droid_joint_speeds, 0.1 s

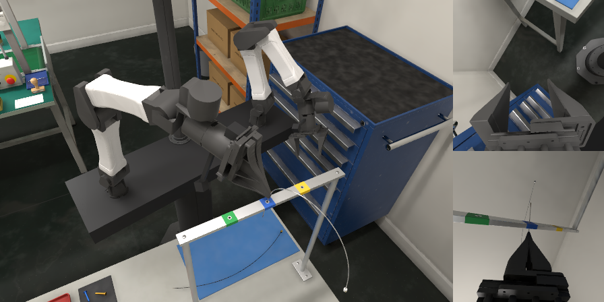R joints 22 9 72 21 93 -9, 554 -120 464, 93 31 -20, -34 93 -16, 0. L joints -25 -18 155 19 71 101, 325 317 112, 49 -13 -86, -76 -56 -35, 75. Camera 817 -398 951, -57 41 -71, 58 81 0

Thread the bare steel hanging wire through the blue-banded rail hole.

[0.00, 0.00, 0.00, 0.00, 0.00, 0.00, 1.00, 0.00, 0.00, 0.00, 0.00, 0.00, 0.00, 0.00]
